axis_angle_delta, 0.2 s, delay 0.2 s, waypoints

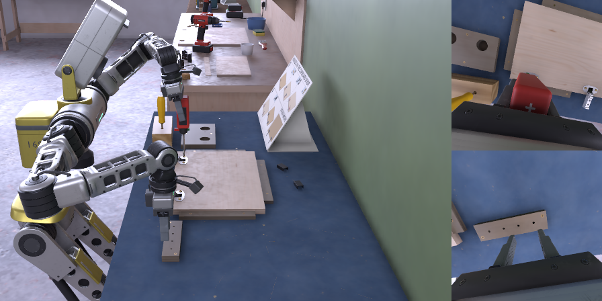R 328 -401 911, 0 0 -100, 0 -100 0, 45. L 359 146 1029, 22 0 -98, -2 -100 -1, 42. Base. Camera 419 -1593 1647, 5 92 -40, 100 -5 1

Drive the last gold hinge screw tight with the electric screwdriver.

right position: 0.1 0.0 0.1; rotation: -0.28 0.96 0.00 0.1
left position: 0.1 0.0 -1.1; rotation: -0.30 0.91 -0.28 0.4; gripper: 3.2
base: 0.0 0.0 0.0
